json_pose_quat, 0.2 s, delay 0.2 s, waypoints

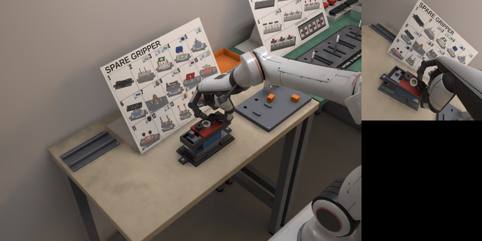R 507 29 93, 1 0 -100, 100 2 1, 4, tips 8 48 155, 42 83 157, 9 64 98, -14 60 88, -31 58 79. Base. Camera -169 690 942, 58 -46 -67, -65 -76 -4
{"arm": {"position": [0.507, 0.029, 0.093], "rotation": [0.002, 0.700, 0.714, 0.004], "gripper": 0.004, "thumb": [0.008, 0.048, 0.155], "index": [0.042, 0.083, 0.157], "middle": [0.009, 0.064, 0.098], "ring": [-0.014, 0.060, 0.088], "little": [-0.031, 0.058, 0.079]}, "base": [0.000, 0.000, 0.000]}

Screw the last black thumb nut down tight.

{"arm": {"rotation": [0.004, 0.702, 0.712, -0.001], "gripper": 0.000, "thumb": [0.017, 0.054, 0.154], "index": [0.035, 0.075, 0.154], "middle": [0.009, 0.064, 0.097], "ring": [-0.014, 0.060, 0.089], "little": [-0.030, 0.058, 0.078]}}
